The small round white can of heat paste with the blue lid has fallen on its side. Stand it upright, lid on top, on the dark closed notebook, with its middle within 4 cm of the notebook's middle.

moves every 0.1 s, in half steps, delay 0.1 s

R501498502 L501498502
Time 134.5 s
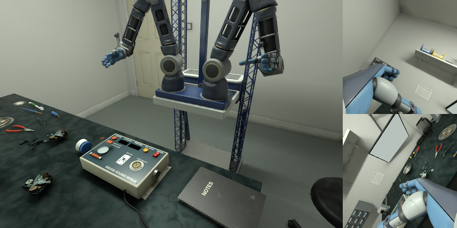C529 R428540466542483411421541455081t513490603i518589604m503590605r489590602e476474520 L562534394405494468468534588081t513510603i518411604m503411605r489410602e578477463

hold
Li501500500r500509501
Lm501500500r500536496
Li502500500m502500500r502554473
Lr502544457
Lr502520462
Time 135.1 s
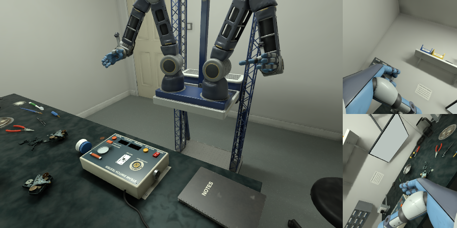C529 R428540466542483411421541455081t513490603i518589604m503590605r489590602e477474520 L562534394405494468468534588081t513510603i519411604m504411605r489447596e578477463

hold
Lr500501494
Lt500499500i500501500m500501500r500499496
L490504502503504497500t500496501i500505501m500502500
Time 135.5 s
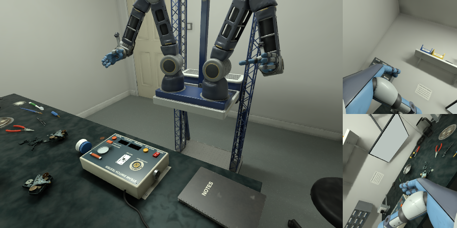C529 R428540466542483411421541455081t513490603i518589604m503590605r489590602e477474520 L562534394405494468468534588081t513511603i520411604m505411605r491467559e578477463

L470510500509510490500t500482504i500511503m500511501r500500497
L451516499513518484500t500491502i500505501m500503500r500500499
L439518497517520481500t500501500i500499500m500501500
L435518496517522477500
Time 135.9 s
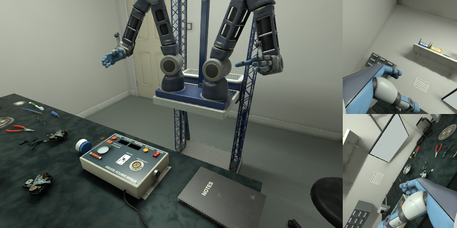C529 R428540466542483411421541455081t513490603i518589604m503590605r489590602e477474520 L556536394403502475477531592068t513499606i520419607m505417606r491467555e575476463

L433520497516524475500
L432518495514524474500
L432516495511524472500
L432518495509524471500
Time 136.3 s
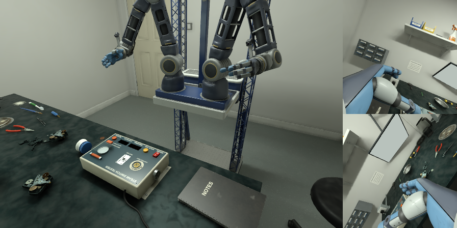C529 R428540466542483411421541455081t513490603i518589604m503590605r489590602e477474520 L539542393403524496501520598078t513506605i520415606m505415606r491466555e567474465

L430518496505522473500
L428516495502522471500
L424516496502524471500
L420518495502524471500
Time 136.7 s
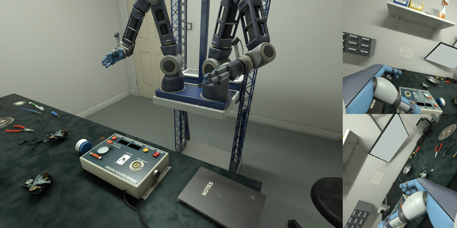C529 R428540466542483411421541455081t513490603i518589604m503590605r489590602e477474520 L525546392410542512520515597078t513506605i520415606m505415606r491466555e563474465

L415520495500524472500
L411522494498524471500
L405524496496524472500
L399526497496522476500
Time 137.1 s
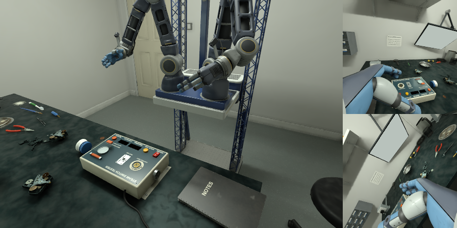C529 R428540466542483411421541455081t513490603i518589604m503590605r489590602e477474520 L507552391425560528540508591078t513506605i520415606m505415606r491466555e560475462

L396526495492520479500
L396528495491518480500e487518447
L397528497489514483500e483520442
L397528497489510487500e473524444
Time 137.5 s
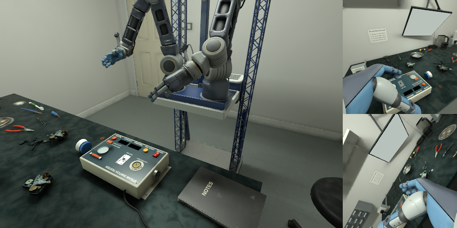C529 R428540466542483411421541455081t513490603i518589604m503590605r489590602e477474520 L485559390442573536555503583078t513506605i520415606m505415606r491466555e557478451

L397530499490508491500
L399534499489506493500
L399534499489502493500
L411530501490500495500
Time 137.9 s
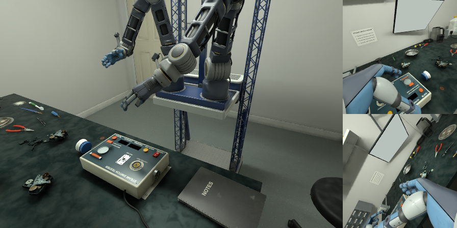C529 R428540466542483411421541455081t513490603i518589604m503590605r489590602e477474520 L462566389451580533561505579078t513506605i520415606m505415606r491466555e550484438

L430524500491498499500
L442524500494498500500e503548433
L443528502493498498500e524578404
L429532498492494501500e511602396
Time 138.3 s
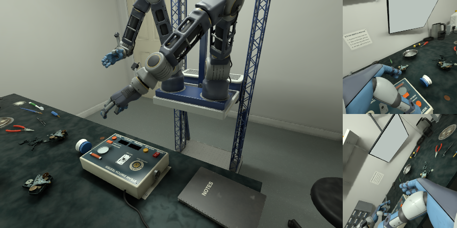C529 R428540466542483411421541455081t513490603i518589604m503590605r489590602e477474520 L445573389453583528561508579078t513506605i520415606m505415606r491466555e545492426

L415540495491490503500e475606413
L410552499491488503500e446600435
L419560504490486502500e435594451
L438564506492486501500
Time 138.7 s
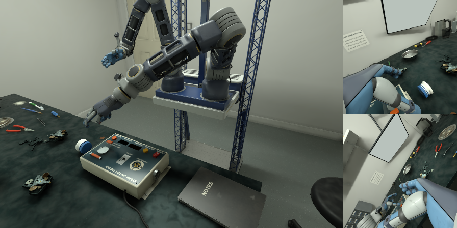C529 R428540466542483411421541455081t513490603i518589604m503590605r489590602e477474520 L425585388450585519555514582078t513506605i520415606m505415606r491466555e537519405

L455558506494488500500
L478534504
hold
hold
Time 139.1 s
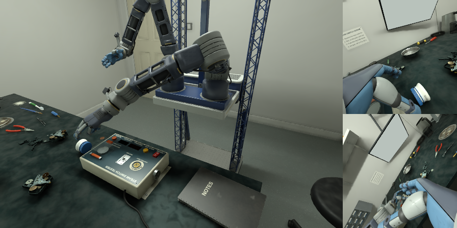C529 R428540466542483411421541455081t513490603i518589604m503590605r489590602e477474520 L417595389449585512550517585078t513506605i520415606m505415606r491466555e530527403

hold
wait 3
L503496503
hold
hold
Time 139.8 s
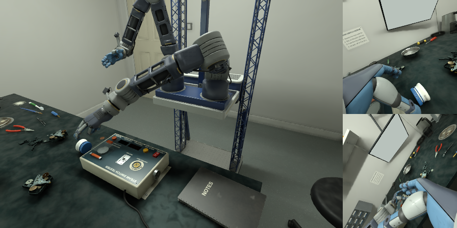C529 R428540466542483411421541455081t513490603i518589604m503590605r489590602e477474520 L417594389449585512550517585078t513506605i520415606m505415606r491466555e530527403

L500502500
L487526500t500490500i500510500m500510500
L474552503t500496501i500501500m500502500e472556487
L468562505498498501500t500498499i500501499m500503499
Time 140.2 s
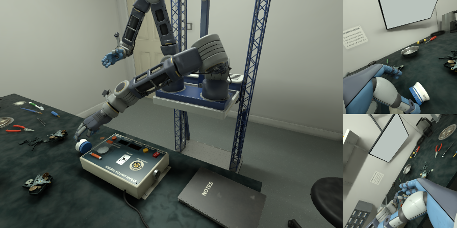C529 R428540466542483411421541455081t513490603i518589604m503590605r489590602e477474520 L414600389450585513550517585066t513500605i520421606m505421606r491466555e527533402

L468558505t500499499i500502499m500504499
L474546505t500499499i500503500m500505500
L481534507t500497500i500505500
L491516503t500496500i500503500m500502500
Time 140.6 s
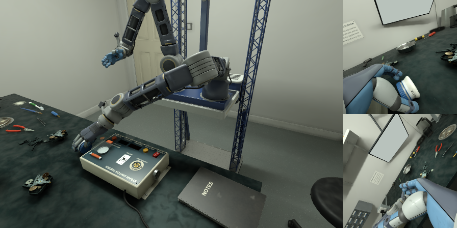C529 R428540466542483411421541455081t513490603i518589604m503590605r489590602e477474520 L409610390449585511549518585064t513500605i520422606m505424605r491466555e521541401

Lt500489500i500505500m500505499r500499498
L503498501t500497500i500501500m500502500r501500500
Lt500492500i500504500m500505500r500500499
Lt500492500i500510500m500510501r500500501
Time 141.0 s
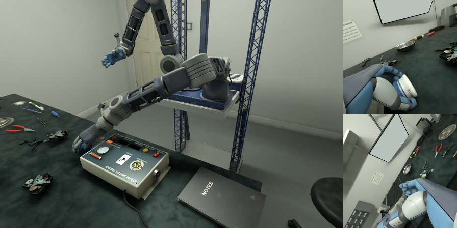C529 R428540467542483411421541455081t513490603i518589604m503590605r489590602e477474520 L408612390449585511549518585052t513492605i520427605m505428605r492466555e520543401

Lt500490500i500511500m500511500
Lt500499500i500501500m500501500r500500501
Lt501492499i500500499m500501499r500500499
Lt501485497i500503499m500504498r500500497
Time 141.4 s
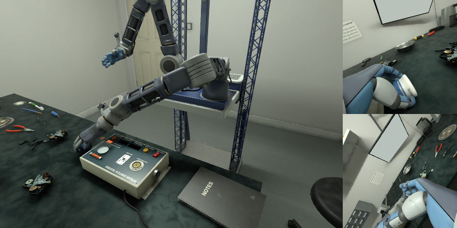C529 R428540467542483411421541455081t513490603i518589604m503590605r489590602e477474520 L408612390449585511549518585043t513488605i520432605m505433605r492466555e520543401

Lt501483497i499507499m500507498
Lt501483497i499510499m500510498r500500498
Li499511499r500500498
Lr500500498
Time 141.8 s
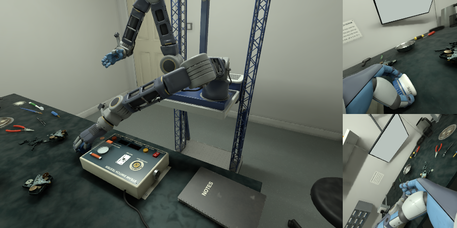C529 R428540466542483411421541455081t513490603i518589604m503590605r489590602e477474520 L408612390449585511549518585040t513486604i519432605m506433605r492466552e520543401

Lr500500498
L501494502
L503474501i500509499r500499498
L503450501e509462507
L506428498496502495500e508440516
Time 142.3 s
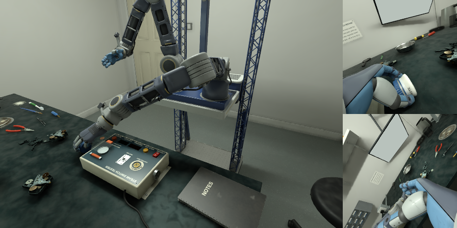C529 R428540466542483411421541455081t513490603i518589604m503590605r489590602e477474520 L408610390449585511549518585040t513486605i519433605m506434605r492466550e520541402

L510418498490504491500r500499498e505424526
L516420496490504489500e508422529
L521432494490502491500
L515458494493502494500
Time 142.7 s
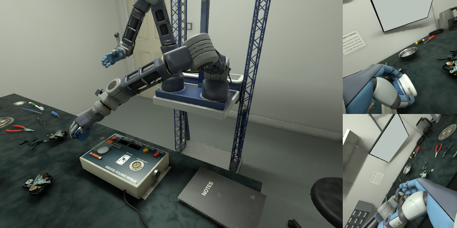C529 R428540466542483411421541455081t513490603i518589604m503590605r489590602e477474520 L411592389455589507552520583040t513486605i520433605m506434605r492464547e523523408

hold
hold
hold
L536484487497500497500
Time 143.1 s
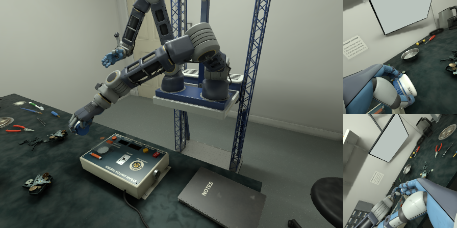C529 R428540466542483411421541455081t513490603i518589604m503590605r489590602e477474520 L412589388457590506553520582040t513486605i520433605m506434605r492464547e523521409

L572472469493500492500
L590468461487502483500e557442515
L594476461484502474500e548442525
L596482459480502469500
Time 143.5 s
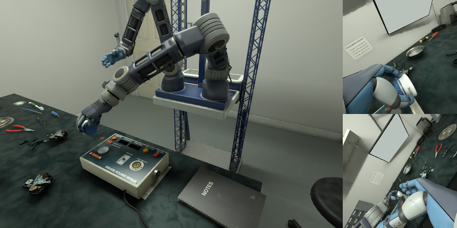C529 R428540467542483411421541455081t513490603i518589604m503590605r489590602e476474520 L427584381465594500556521580040t513486605i520433605m506434605r492464547e534510412

L596486459478504470500
L596488460478504470500
L596492460478502468500e529464528
L596494459478502468500e527470522
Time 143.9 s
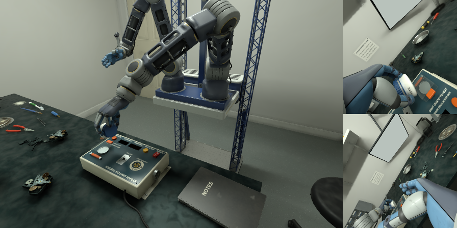C529 R428540466542483411421541455081t513490603i518589604m503590605r489590602e477474520 L446582373484598487562520576040t513486605i520433605m506434605r492464547e539501418

L596498459478504468500e525474521
L596500460478504468500e522478520
L596502460478502468500e521484516
L596504459478502470500e519488510
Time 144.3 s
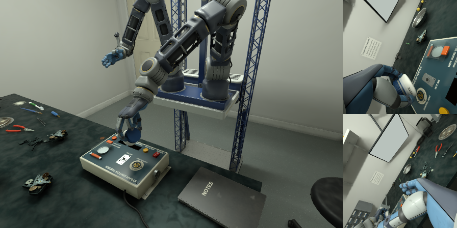C529 R428540466542483411421541455081t513490603i518589604m503590605r489590602e477474520 L470582362510594468569516571040t513486605i520433605m506434605r492464547e546495423

L594508459478502470500e519492506
L596512460478502468500e519498499
L596516459478504468500e519504495
L594520459479504467500e521510488
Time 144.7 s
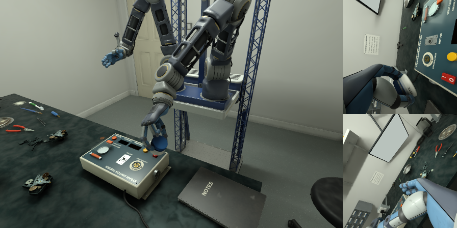C529 R428540466542483411421541455081t513490603i518589604m503590605r489590602e477474520 L492584352531583453573511567040t513486605i520433605m506434605r492464547e550494423

L594524461478502470500
L593530462478502470500
L591540463478502470500
L585552465479502472500e524546455
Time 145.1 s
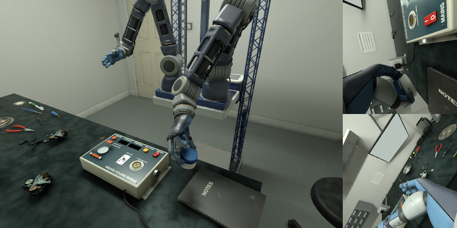C529 R428540466542483411421541455081t513490603i518589604m503590605r489590602e477474520 L510589344545567441576505564040t513486605i520433605m506434605r492464547e554497420

L578562467483502476500e528556449
L559568476490502484500e521560452
L537568484495502491500e515558458
L521554492
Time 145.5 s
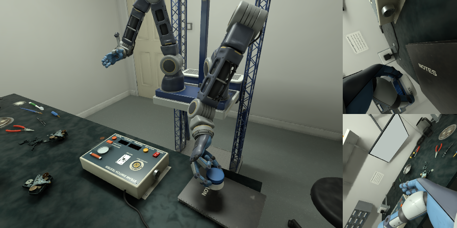C529 R428540466542483411421541455081t513490603i518589604m503590605r489590602e476474520 L526602336554551433578499563040t513486605i520433605m506434605r492464547e559508410

L508538499
L503518501
L501504502
hold
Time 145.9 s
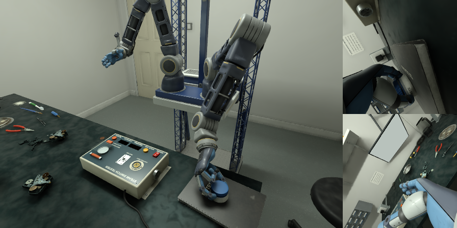C529 R428540466542483411421541455081t513490603i518589604m503590605r489590602e477474520 L529611335555549433578498562040t513486605i520433605m506434605r492464547e560515406

hold
Lt501491499i500504500m499504499
Lt501500500i500501500m500501500
Lt500502500i500498500m500498500
Lt500504500i500496500m500496500
Lt500510500i500490500m500490500r500501502
Lt501510500r500501504
Lt501506500i500496500m500495500r500502505
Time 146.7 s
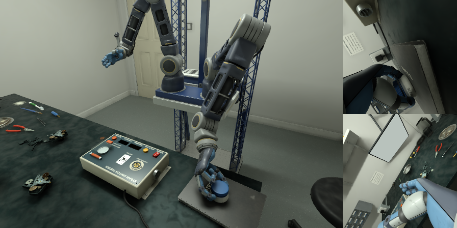C529 R428540466542483411421541455081t513490603i518589604m503590605r489590602e477474520 L529611335555550433578498562055t512494605i520425605m506427605r492465548e560516405

Lt500502500r500501505
L496488506t500509500i500493500m500491500r500501504
L488472515r500500503
L483454523i500494500
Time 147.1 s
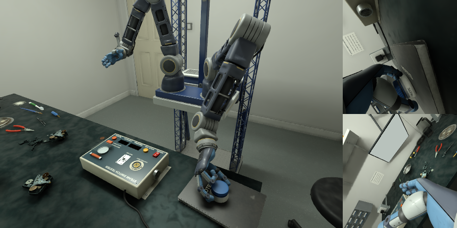C529 R428540466542483411421541455081t513490603i518589604m503590605r489590602e477474520 L529610335555550433578498562066t513500605i520421606m506422605r492466553e559515406

L480440527e491452533
L477430530e492446541
L479426529
L479426529
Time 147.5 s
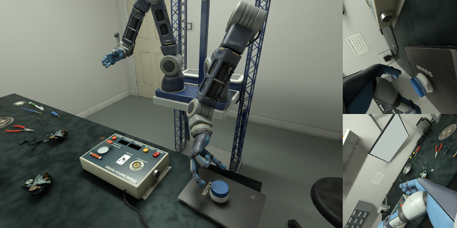C529 R428540466542483411421541455081t513490603i518589604m503590605r489590602e477474520 L524597342555550433578498562079t513506604i520415605m506415605r492466555e556502416

L480430527
L485450518
L495476508
hold
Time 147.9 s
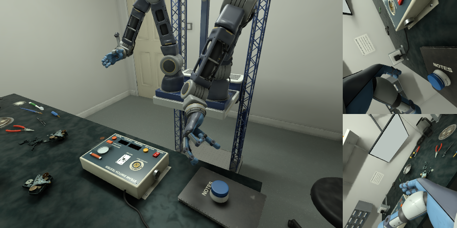C529 R428540466542483411421541455081t513490603i518589604m503590605r489590602e477474520 L520584346555550433578498562079t513506604i520415605m506415605r492466555e554494424

hold
hold
hold
hold
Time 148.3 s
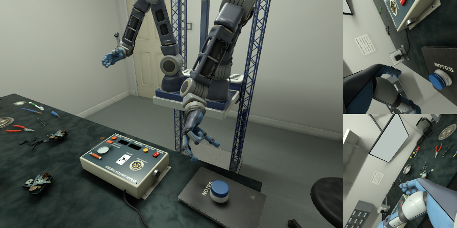C529 R428540466542483411421541455081t513490603i518589604m503590605r489590602e477474520 L520584346555550433578498562079t513506604i520415605m506415605r492466555e554494424

hold
hold
hold
hold
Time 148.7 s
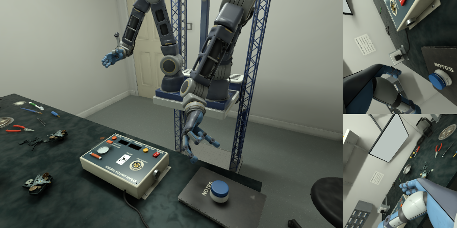C529 R428540466542483411421541455081t513490603i518589604m503590605r489590602e477474520 L520584346555550433578498562079t513506604i520415605m506415605r492466555e554494424

done
